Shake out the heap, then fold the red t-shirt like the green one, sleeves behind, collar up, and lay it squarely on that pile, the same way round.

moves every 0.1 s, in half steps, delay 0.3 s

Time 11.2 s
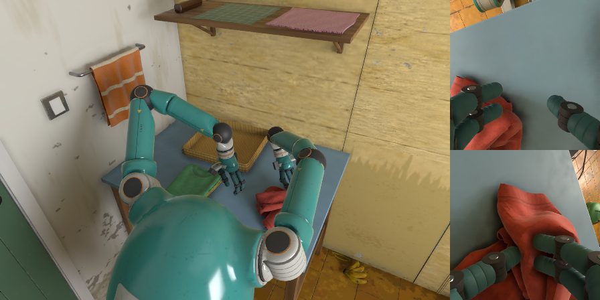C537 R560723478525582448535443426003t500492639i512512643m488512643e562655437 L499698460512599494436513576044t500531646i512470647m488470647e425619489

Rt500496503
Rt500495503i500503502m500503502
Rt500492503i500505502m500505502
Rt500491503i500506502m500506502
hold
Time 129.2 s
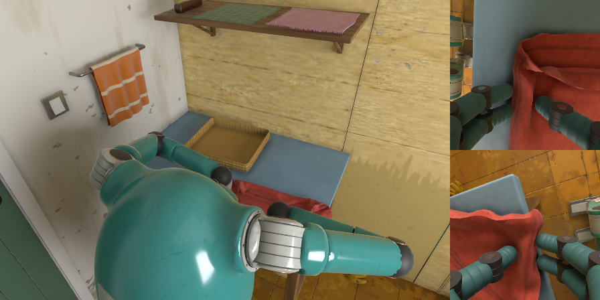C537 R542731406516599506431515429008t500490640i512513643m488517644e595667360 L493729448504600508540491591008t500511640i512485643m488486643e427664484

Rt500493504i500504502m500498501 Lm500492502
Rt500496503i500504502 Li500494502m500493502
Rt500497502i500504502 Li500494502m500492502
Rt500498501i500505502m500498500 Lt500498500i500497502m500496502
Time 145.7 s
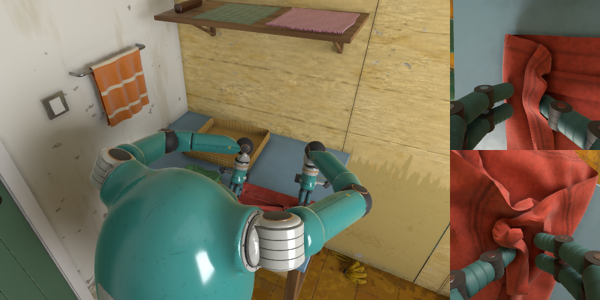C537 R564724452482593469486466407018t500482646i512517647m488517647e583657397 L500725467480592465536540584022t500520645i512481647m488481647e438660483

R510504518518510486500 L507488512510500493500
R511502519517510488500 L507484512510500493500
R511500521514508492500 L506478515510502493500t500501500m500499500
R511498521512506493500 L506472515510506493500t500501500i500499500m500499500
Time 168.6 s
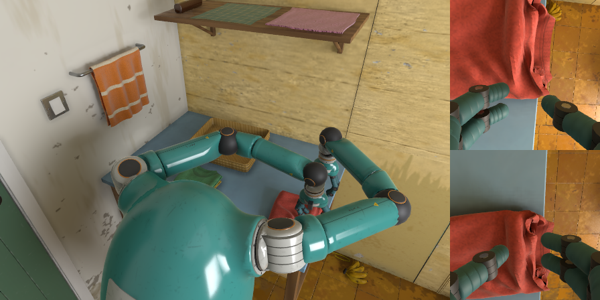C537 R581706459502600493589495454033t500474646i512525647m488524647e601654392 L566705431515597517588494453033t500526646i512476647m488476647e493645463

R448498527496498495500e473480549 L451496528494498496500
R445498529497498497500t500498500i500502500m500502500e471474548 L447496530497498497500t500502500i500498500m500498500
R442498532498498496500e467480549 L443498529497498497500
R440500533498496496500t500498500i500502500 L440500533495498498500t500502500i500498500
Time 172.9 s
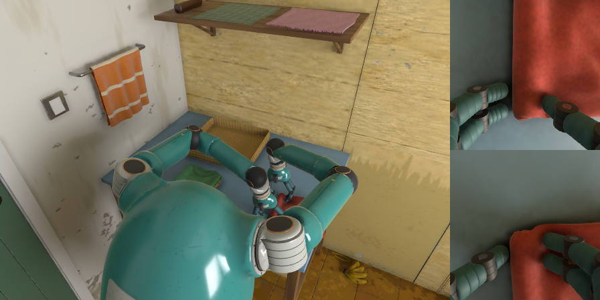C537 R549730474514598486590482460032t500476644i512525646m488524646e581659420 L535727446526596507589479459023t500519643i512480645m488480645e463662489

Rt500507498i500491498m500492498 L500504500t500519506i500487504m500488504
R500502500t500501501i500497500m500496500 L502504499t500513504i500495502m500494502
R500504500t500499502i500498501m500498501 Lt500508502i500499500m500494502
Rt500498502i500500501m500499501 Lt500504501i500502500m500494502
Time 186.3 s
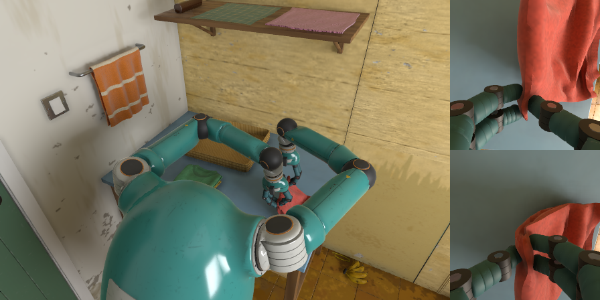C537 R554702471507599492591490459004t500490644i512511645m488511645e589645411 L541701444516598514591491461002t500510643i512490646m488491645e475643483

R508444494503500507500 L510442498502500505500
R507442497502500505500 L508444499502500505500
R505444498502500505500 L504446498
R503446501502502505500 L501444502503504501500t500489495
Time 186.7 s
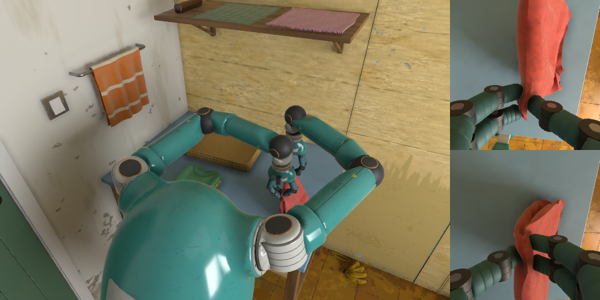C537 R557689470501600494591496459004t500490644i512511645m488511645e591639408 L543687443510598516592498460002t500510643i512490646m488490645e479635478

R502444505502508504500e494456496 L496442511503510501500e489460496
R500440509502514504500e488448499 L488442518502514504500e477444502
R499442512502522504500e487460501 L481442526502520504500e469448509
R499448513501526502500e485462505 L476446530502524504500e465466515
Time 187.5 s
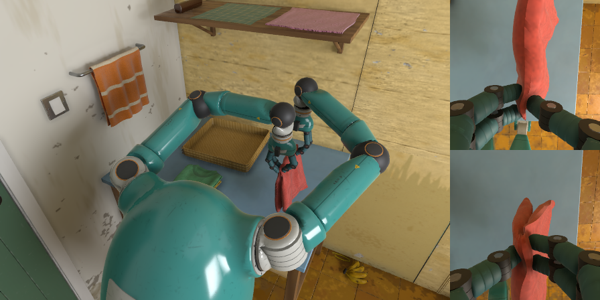C537 R557664473495600497582503443004t500490644i512510645m488511645e588623407 L539663448508598517583503444002t500510643i512490646m488490645e471618479

R494492516501522502500i500478489 L478492534503522503500
R492494517503522503500 L476494535502522504500
R490494517503522503500 L476494535501522502500t500489495
R490494517503522503500 L477494536503522501500m500509497
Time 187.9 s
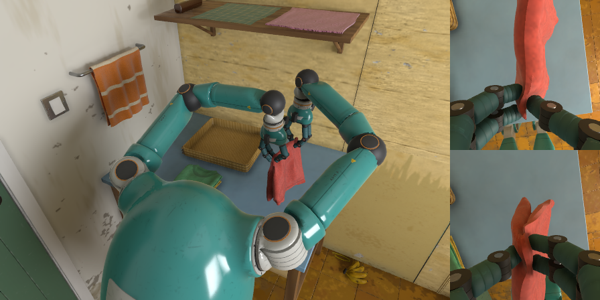C537 R556661477493600499571505429004t500490644i512510645m488511645e585621409 L534659455510598517571505430002t500510643i512491646m488491645e464616483

R488494518503522503500 L475494537503522503500
R488494518503522501500 L474496540503522503500i500510496
R486496517503522501500 L474496540503522501500t500488495
R484496518503524503500 L474496540503522501500
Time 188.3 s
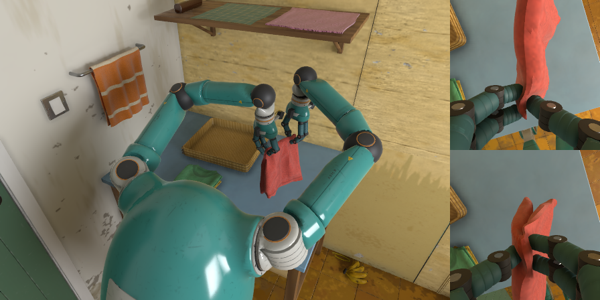C537 R554659481491600503556508418003t500490644i512510645m488511645e584621411 L527658464511598517557508418001t500510643i512491646m488491645e456617487

R484498518503524503500 L476498539503522503500i500510496
R486498517504522500500 L476498539505522502500m500509496
R483498516504522500500 L476498539504522500500i500511496
R480498515503522503500 L474498540503522501500t500488494
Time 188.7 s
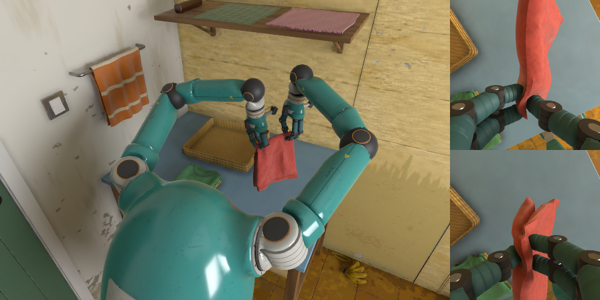C537 R551658485490599507543510410003t500490644i512510645m488511645e581620413 L522657472513598517544510411001t500509644i512491646m488491645e448619491

R479498516503522503500 L474498540503522503500
R480498515503522501500 L476500539503522503500
R480498513503522501500 L475498537503522501500
R477500512503522501500 L475498537504520500500
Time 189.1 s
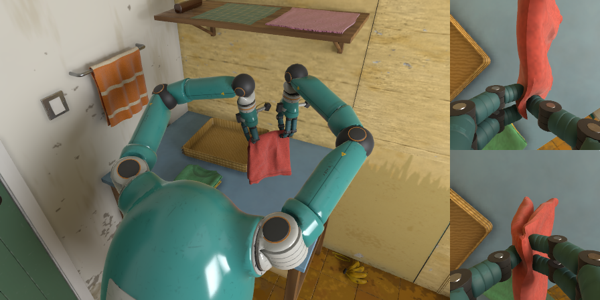C537 R547658488491599511527513405003t500490643i512510645m488511645e579619415 L517656481515597517528513405000t500509644i512492646m488492645e440622494

R475500513503522501500 L476500539504520500500
R475500513503522501500 L477500538503522501500
R475500513502522499500 L477500536503522501500
R476500515502522499500 L475500537504522500500
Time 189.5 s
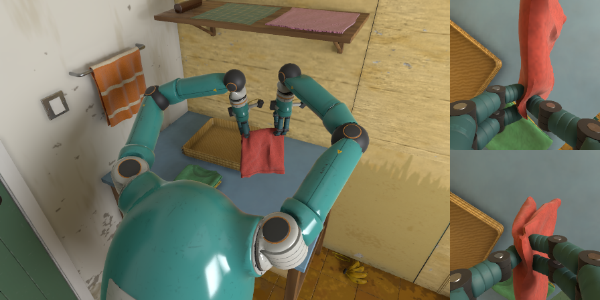C537 R542658491493599514511515402003t500491643i512510645m488511645e576618417 L511656489517597518512516402000t500509644i512492646m488492645e432624496

R473500514504522500500 L475500537504522500500
R471500515504522500500 L475500537504522498500
R471500515504522500500 L477500538504522498500
R470500515504522500500 L476500539504522500500
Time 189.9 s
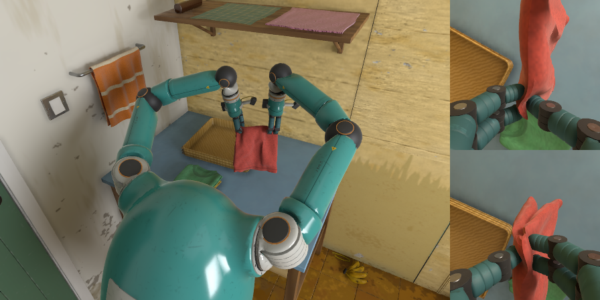C537 R537658494496598517494517402003t500491643i512510645m488511645e572617419 L506656497519597517495518402000t500509644i512492646m488492645e424626497

R470500515504522498500 L476500539504520500500
R470500515504522498500 L475500537504520498500
R468500516504522500500 L475500537504522498500
R468500516504522500500 L477500536504522498500e472502497
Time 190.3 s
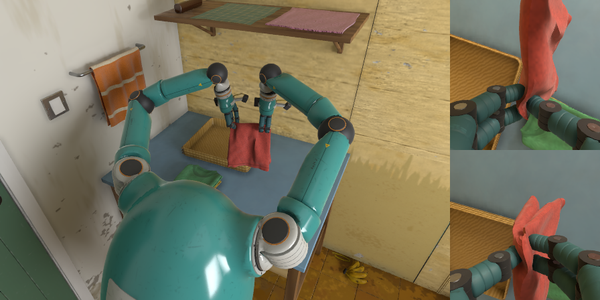C537 R530658498499598521478520405003t500491643i512510645m488510645e567615422 L500656506522596516479521405000t500509644i512493646m488492645e417628497

R470500515504520498500 L479500536504520498500e474500496
R471500515505520498500 L478500534504518500500
R476500510504516498500 L483500527504514498500
R484498507502510499500 L488498518504510498500
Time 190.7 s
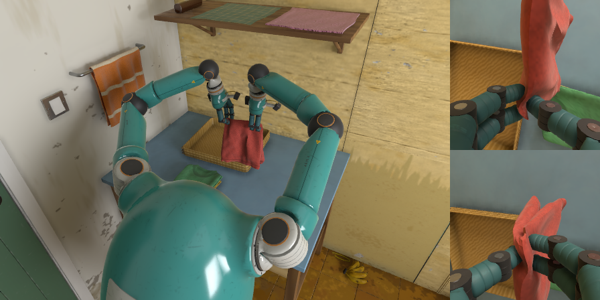C537 R523658501503597523463523410003t500491643i512510645m488510645e560614426 L495656514526595515464524410000t500509644i512493646m488492645e411629496

R493500503 L495500509502506499500
R498500501 L499500503
hold
hold
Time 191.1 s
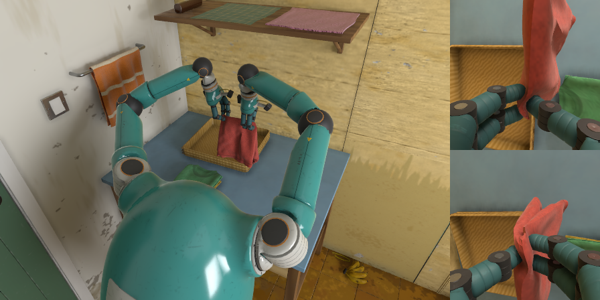C537 R519658503507597525454525415003t500491643i512510645m488510645e556613427 L492656519528595514455526414000t500509644i512493646m488492645e408630496

hold
L500500500
hold
hold
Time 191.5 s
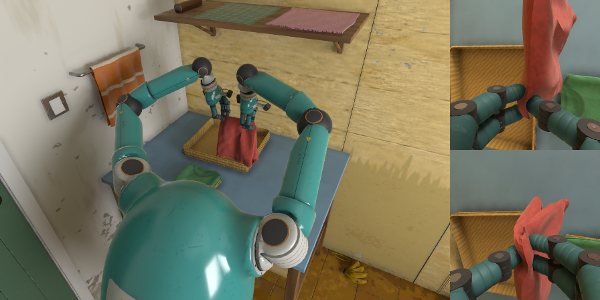C537 R519658503507597525454525415003t500491643i512510645m488510645e556613427 L492656519529595514455526415000t500509644i512493646m488492645e408630496

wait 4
R506500499502502499500 L506500499 B499501501
R513500499 L513500501500502500500 B498501504
R519500498500504500500 L522500501500504500500 B496502507
R528500499 L531500502500504500500 B495503510
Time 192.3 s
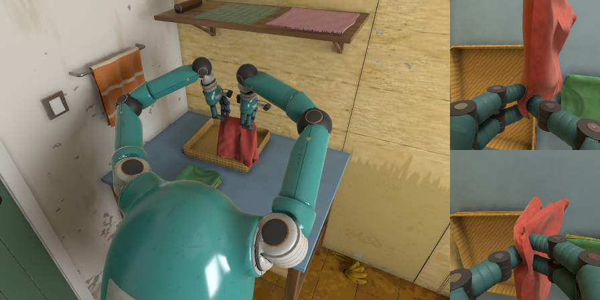C537 R519658503507596525454526415003t500491643i512510645m488510645e557613427 L492656519529595514455526414000t500509644i512493646m488492645e408630496

R536500497500506500500 L538498501500504500500 B494505512
R542500497500506500500 L543500503500506500500 B492505514
R547500497500506500500 L549500502500506500500 B491506516
R552498495500508500500 L557498501500508500500 B490506518
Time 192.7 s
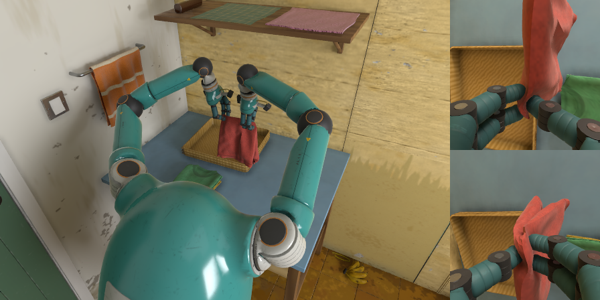C537 R519658504507596525454526415003t500491643i512510645m488510645e556613427 L492656519528595514455526414000t500509644i512493646m488492645e409630494

R557498495500510500500e530494478 L564498501502508499500 B489507520
R561500495500508500500 L567502503502508499500 B489507521
R563498494500508500500 L567500503500508500500 B489508522
R566500495500510500500 L571500504500510500500 B488508522
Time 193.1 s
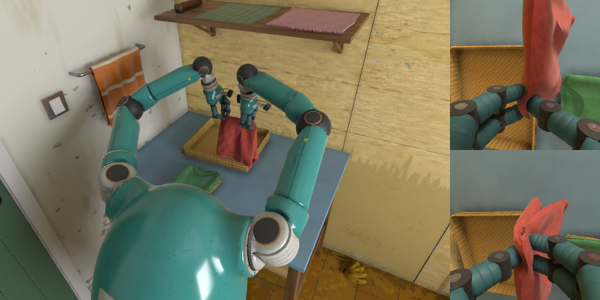C537 R519658504507597525454526415003t500491643i512510645m488510645e555613426 L492656519528595514455526414000t500509644i512493646m488492645e410630490

R566500495500510500500 L571500504502510499500 B487508522
R565500493500510500500 L571498502502508499500 B487508523
R565500493500510500500 L569498503500508500500 B488508523
R564500496500508500500 L567500503500508500500 B489507522
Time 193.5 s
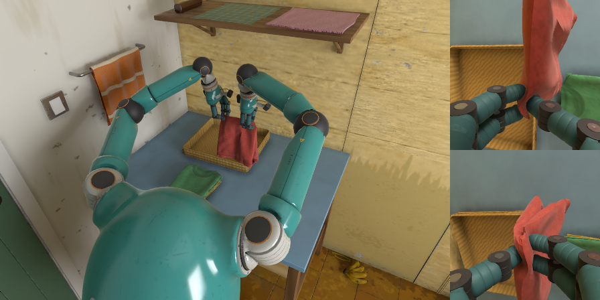C537 R519658504507597525454525415003t500491643i512510645m488510645e553614426 L492656519528595514455526415000t500509644i512493646m488492645e412629484

R560500498502508499500 L565502504502508499500 B489507520
R556500497502508499500 L563500503502508499500 B490507519
R549498496500508500500 L554498503502506499500 B491506517
R545500498500506500500 L545498504500506500500 B491505515
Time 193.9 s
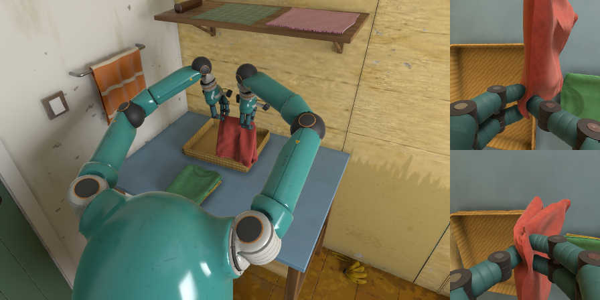C537 R518658504507596525454526415003t500491643i512510645m488510645e551615425 L491656519528595514455526414000t500509644i512493646m488492645e415628475

R539502498500504500500 L541502504 B492505513
R531500497500504500500 L535500500502504499500 B494504511
R523498498500504500500 L525498502 B496503508
R515500500 L517500504500502500500 B497502506
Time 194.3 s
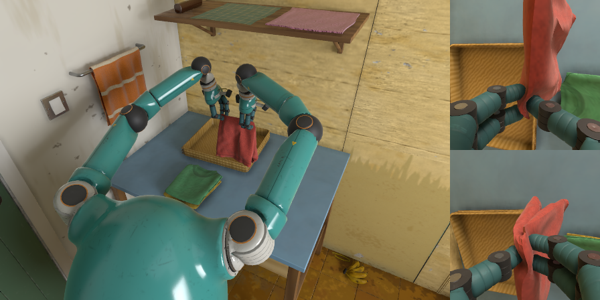C537 R518658504507596525455526415003t500491643i512510645m488510645e549616424 L491656519528595513456525414000t500509644i512493646m488492645e421626466

R509502500500502500500
hold
R500500500
L501500502
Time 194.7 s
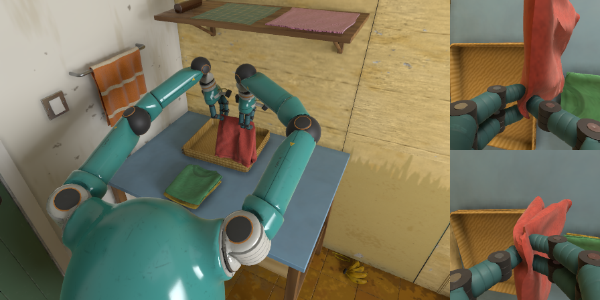C537 R518658504507596525455526415003t500491643i512510645m488510645e548616424 L490656519528595514456526414000t500509644i512493646m488492645e423626462

hold
hold
hold
R500500500
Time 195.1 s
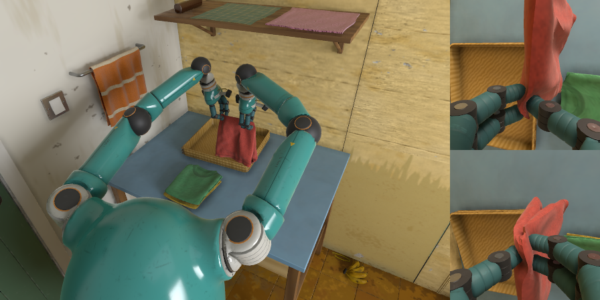C537 R518658504507596525454526415003t500491643i512510645m488510645e549616424 L491656519528595514456526414000t500509644i512493646m488492645e424626462

hold
hold
hold
hold
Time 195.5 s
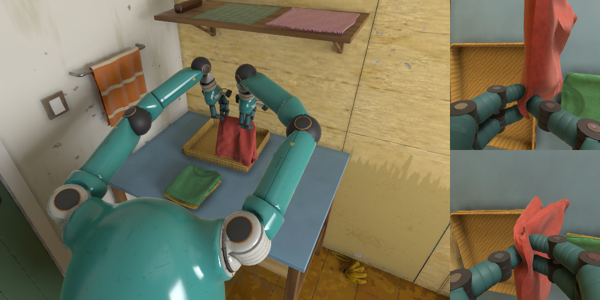C537 R518658504507596525454526415003t500491643i512510645m488510645e549616424 L491656519528595514456526414000t500509644i512493646m488492645e424626462

hold
hold
hold
R490500502 L490500502
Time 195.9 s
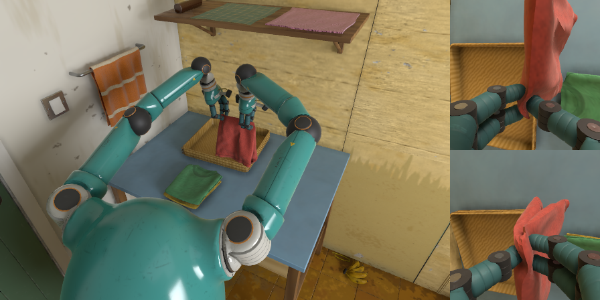C537 R518658504507596525454526415003t500491643i512510645m488510645e549616424 L491656519528595514456526414000t500509644i512493646m488492645e424626462

R478500505502500499500 L479502507502500499500
R463502510504500498500 L464504512503500497500
R454502514505500498500 L454504514503500497500
R447504514505500498500 L447506514505502498500
R447506514507500497500 L447510514505502498500
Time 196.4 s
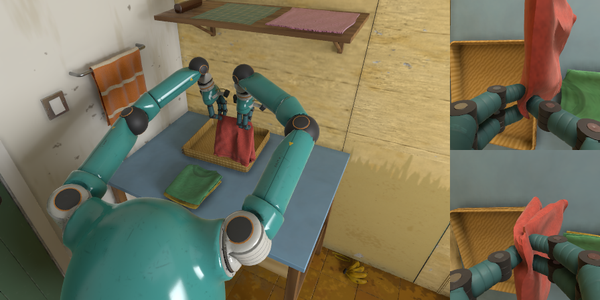C537 R514658505508596526455527415003t500491643i512510645m488510645e546616425 L487657521529594515456527415000t500509644i512493646m488492645e417627465

R447510514507500497500 L447512514505502496500
R448512516507502497500 L447512514505500496500
R446516517505502498500 L446518517505500498500
R446522517507500497500 L448524516507500497500
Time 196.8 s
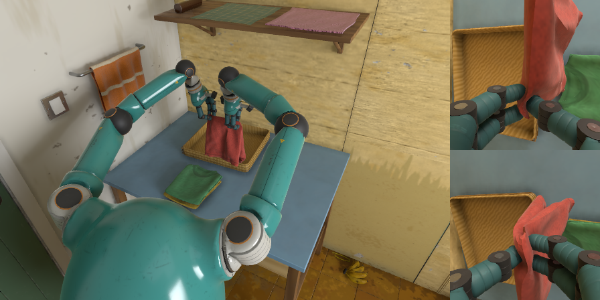C537 R502660508510595531456532416003t500491643i512510645m488510645e539616429 L475658524532593519456532416000t500509644i512493646m488492645e402630469

R450530515507500497500 L450528515507500495500
R455534513507500497500 L455532513507500495500
R465536511507500497500 L465536511507500497500
R476538506507500497500 L476538506507500497500
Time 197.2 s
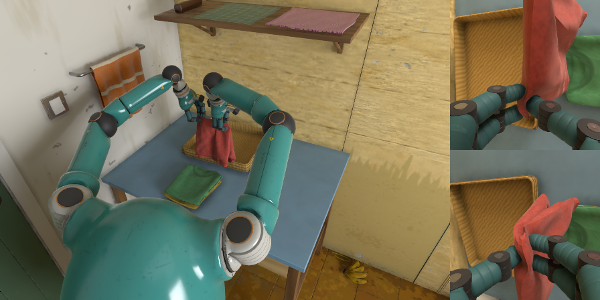C537 R490665512513593536456538418003t500491643i512510645m488510645e531617433 L464663527534591524457538418000t500509644i512493646m488492645e388635470

R486534502507500497500 L486534502
R492526501 L492526501504500498500
R498514501502500499500 L497514499
hold
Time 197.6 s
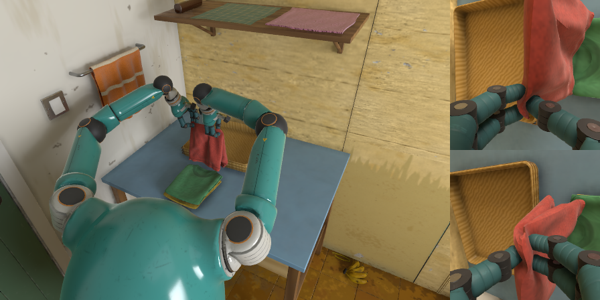C537 R484673513515590541457543421003t500491643i512510645m488510645e528620436 L458671529536589528458542420000t500509644i512493646m488492645e379640470

hold
hold
hold
hold
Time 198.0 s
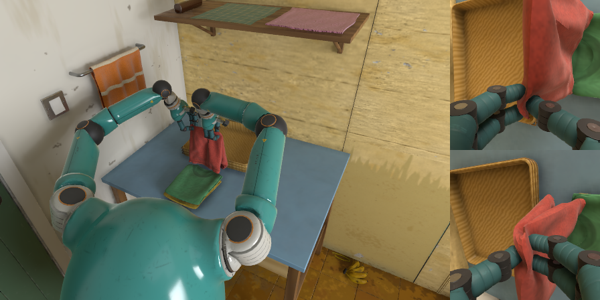C537 R484674514515590541458544421003t500491643i512510645m488510645e528621436 L457673529537588529458544420000t500509644i512493646m488492645e377641470

hold
hold
hold
hold
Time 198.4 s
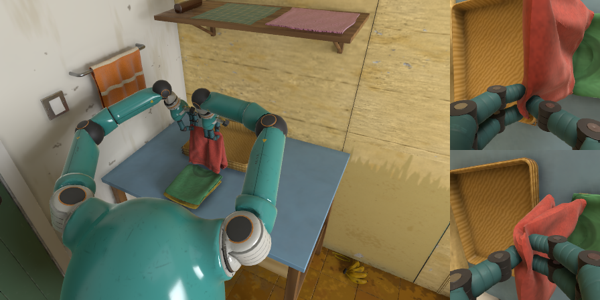C537 R484674514515590541458544421003t500491643i512510645m488510645e528621436 L457673529536588529458544420000t500509644i512493646m488492645e377641470

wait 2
R503502507 L504502509
R508504514 L507504516
R509508516 L509508516502502499500
R507510512 L507512512
R498512496502500499500 L497514497
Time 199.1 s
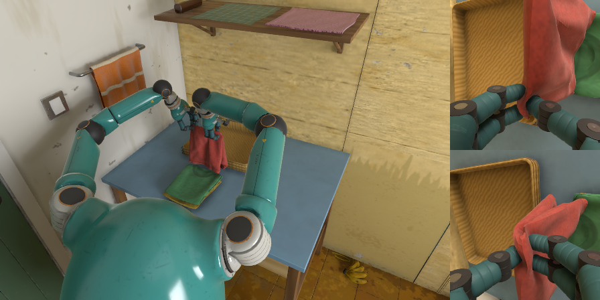C537 R485675515515590541457544421003t500491643i512510645m488510645e528622436 L458673531537588529458543420000t500509644i512493646m488492645e379641470

R487514481504500498500 L487514481501500497500
R483512472504502498500 L483512472503500497500
R483510470503502497500 L483510470504500498500
R485506471503500497500e504486494 L483506472504500498500
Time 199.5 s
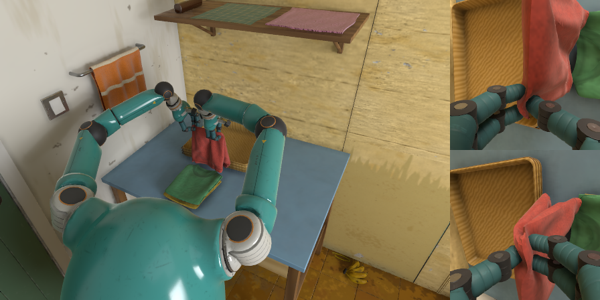C537 R485677515516589542458545421003t500491643i512510645m488510645e529623436 L458676530538588530458545421000t500509644i512493646m488492645e377643470

R485506471504500498500 L483506472503500497500
R483504470 L483506470
R483504470504500498500 L483504470504500498500
R483506472 L483506472504500498500
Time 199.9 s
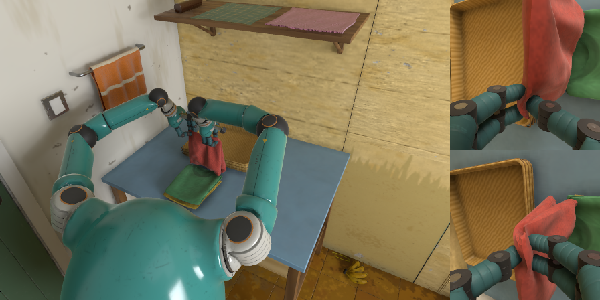C537 R481679508518588545458548423003t500491643i512510645m488510645e530621435 L454678524539586533459548422000t500508643i512493646m488492645e369644468

R485508471504500498500 L483506472
R485508471 L483508472502502499500
R483508472504500498500 L485508471504502498500
R484510474 L483510472503500497500
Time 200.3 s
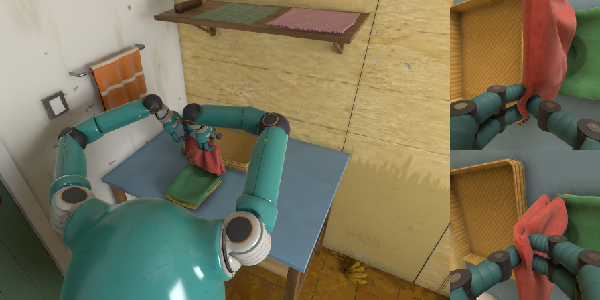C537 R477681501519586547459551424003t500491643i512510645m488510645e530620435 L450679517540585535460550423000t500508643i512493646m488492645e362645466

R484512474503500497500 L483512472503500497500
R484512474 L486512473
R485510476502500499500 L486512478502500499500
R490508482502500499500 L490508482502500499500
